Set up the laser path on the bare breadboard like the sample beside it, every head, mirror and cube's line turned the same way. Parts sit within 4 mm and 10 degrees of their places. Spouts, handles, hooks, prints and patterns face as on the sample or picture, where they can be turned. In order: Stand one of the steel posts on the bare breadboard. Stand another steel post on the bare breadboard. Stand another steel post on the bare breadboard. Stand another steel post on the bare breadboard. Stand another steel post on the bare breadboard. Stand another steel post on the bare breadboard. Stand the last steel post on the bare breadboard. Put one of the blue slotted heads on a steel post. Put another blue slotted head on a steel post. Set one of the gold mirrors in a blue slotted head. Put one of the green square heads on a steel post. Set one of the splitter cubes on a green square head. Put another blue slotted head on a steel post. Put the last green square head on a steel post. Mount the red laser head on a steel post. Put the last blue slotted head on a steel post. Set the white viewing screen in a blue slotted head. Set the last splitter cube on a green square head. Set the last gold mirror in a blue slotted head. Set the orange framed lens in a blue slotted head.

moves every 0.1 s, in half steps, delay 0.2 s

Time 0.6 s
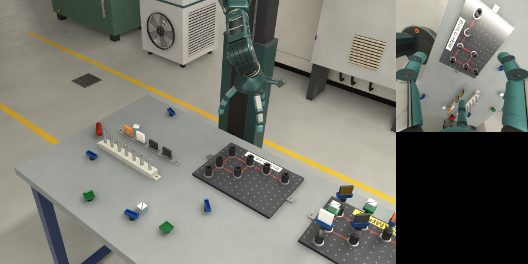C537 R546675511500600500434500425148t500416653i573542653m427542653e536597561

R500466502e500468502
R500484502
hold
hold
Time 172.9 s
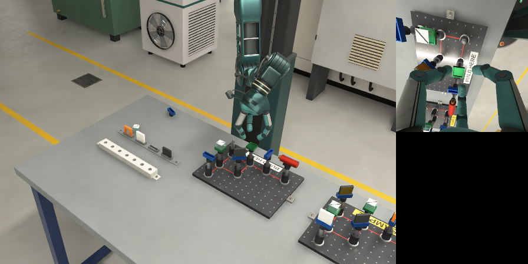C537 R548702521498600495589504545045t500469652i527516652m474515652e554681587

R422518576502530500500
R424518577502530500500
R425516579502530500500
R425516579502532500500
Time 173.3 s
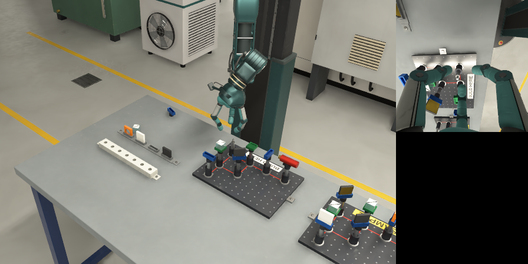C537 R531705537499600496597502524045t500469652i527516652m474515652e550683600

R425516579502532500500
R425516579502532500500
R425516579502530500500
R427518580502530500500
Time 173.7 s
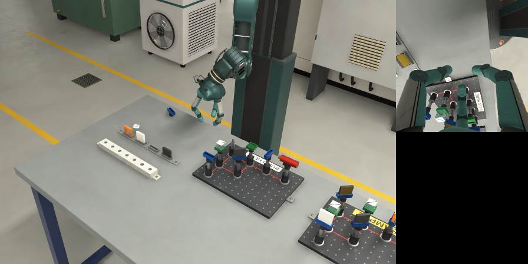C537 R515709553500600497600500501046t500469652i527516652m474515652e552684610

R427518580502532500500
R427518582502532500500
R429518582502532500500
R432516578504530501500
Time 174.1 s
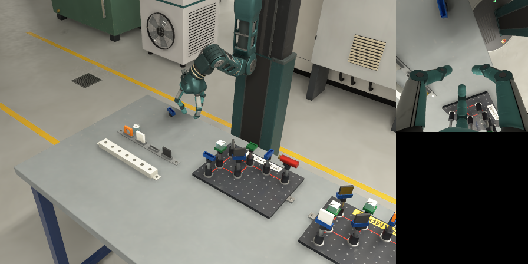C537 R500712570500600498598499478046t500469652i527516652m474515652e556683613

R437514571504528501500
R446512559504524501500
R458510547502520500500
R472506531502514502500
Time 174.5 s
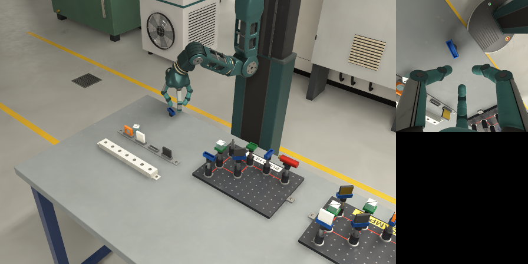C537 R486716586501600499591499458046t500469652i527516652m474515652e554684609

R482504519502508502500
R492506509
R497506504
hold
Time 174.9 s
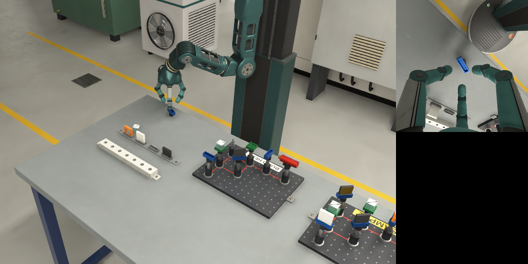C537 R481717592500600500586500450046t500469652i527516652m474515652e552684608

hold
hold
R500512498t500504500i497498500m504498500
R502524498
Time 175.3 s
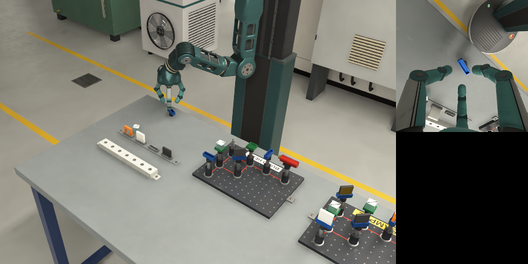C537 R481718592500600500587500450046t500469652i527516652m474515652e553684608

R502534500t500504500
R502538500t500501500m502499499
R500534500t500505498i493496498m508496497
R500524500t500501500i500500501m501500500
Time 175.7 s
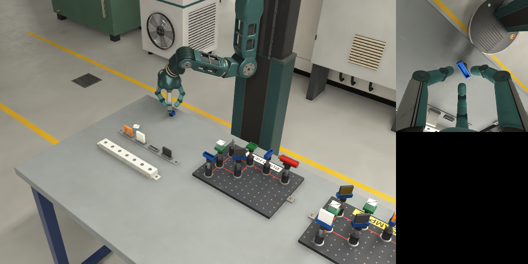C537 R481724592500600500587500450038t500473652i524514652m477513652e555684609

R500512500t500504499i496498499m505497499
Rt500498501i502501501m496502501
Rm497502501
hold
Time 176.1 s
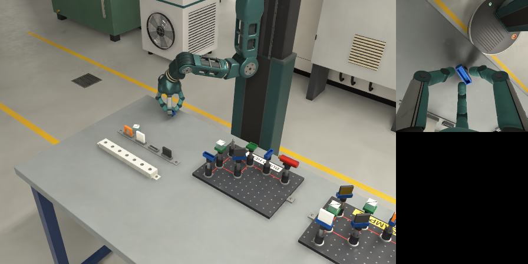C537 R481728592500600500587500450030t500476651i521512651m481511651e555684610

Rt500501501i499499501m501499501
Rt500504500i497498500m503498500
Rt500505500i496498500m504498500
Rt500505500i496497500m504498500
Rt500504500i496498500m504498500
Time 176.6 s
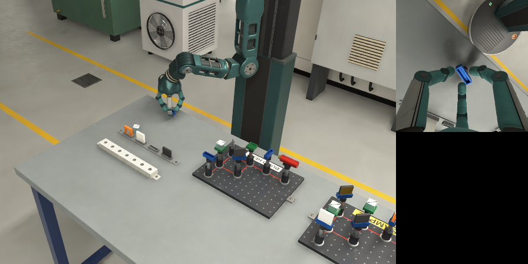C537 R481727592500600500587500450031t500476652i521512652m480512652e555684610

Rt500505500i496498500m504498500
Rt500505500i496497500m504498500
Rt500505500i499500500m504498500
Rt500499500m505497500
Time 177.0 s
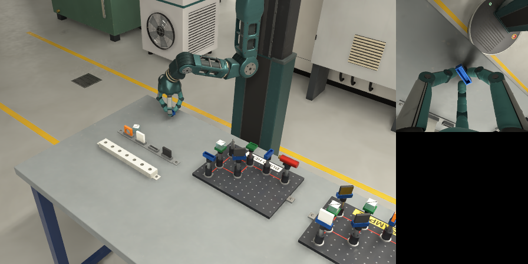C537 R481727592500600500587500450021t500482652i517510653m484509653e555684610

R500502500m505497500
Rm505497499
Rt500503499i496498498m503498498
Rt500507498i492495496m506496496
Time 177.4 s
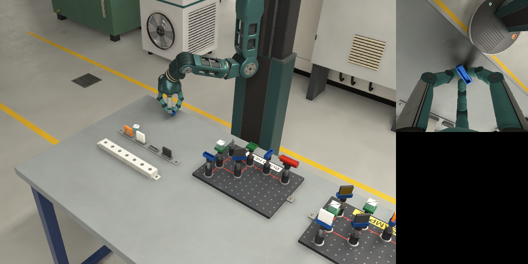C537 R481728592500600500587500450018t500482653i518510653m488507653e555684610

hold
R500498500
R500488500
R500476500
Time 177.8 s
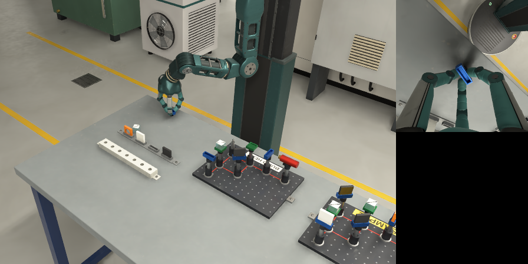C537 R481728592500600500587500450014t500486652i517510653m490506652e555684610

R500462500
R500454500
R500458500
R500468500
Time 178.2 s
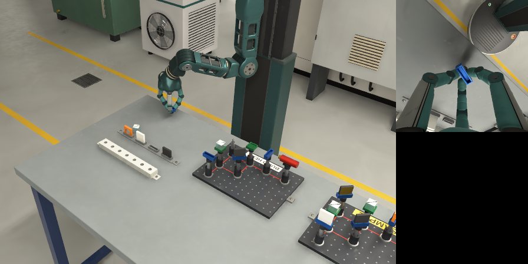C537 R481722592500600500587500450014t500487652i517510653m490506652e554684609

R500484500
hold
hold
R500498500
